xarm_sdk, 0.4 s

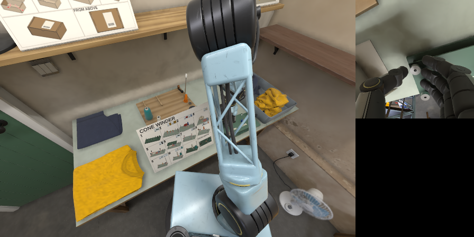R 549 -39 866, -1 1 -100, 15 -99 -1, 28, tips 0 -27 176, 30 24 178, 0 24 178, -30 25 178. Base. Camera 13 209 1595, 59 5 -81, 9 -100 0
arm.set_servo_cartesian([549.2, -39.3, 866.0, -179.2, 0.6, 8.7])
arm.set_gripper_position(156)
arm.move_thumb(0.0, -26.9, 176.3)
arm.move_index(30.3, 24.1, 178.1)
arm.move_middle(0.0, 24.3, 177.9)
arm.move_ring(-30.3, 24.7, 178.2)
base.move(0.0, 0.0, 0.0)

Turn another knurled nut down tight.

arm.set_servo_cartesian([548.5, -39.9, 867.5, -179.4, -1.3, 56.0])
arm.set_gripper_position(157)
arm.move_thumb(0.0, -27.1, 176.2)
arm.move_index(30.3, 23.8, 177.6)
arm.move_middle(0.0, 24.8, 177.2)
arm.move_ring(-30.3, 24.3, 177.6)
